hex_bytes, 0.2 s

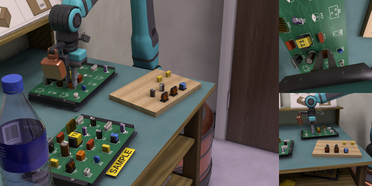R -239 691 1397, 0 100 0, 92 0 -40, 15. Camera 1582, -1 46 89, 100 2 0

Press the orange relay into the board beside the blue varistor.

80580278F800800800FFF
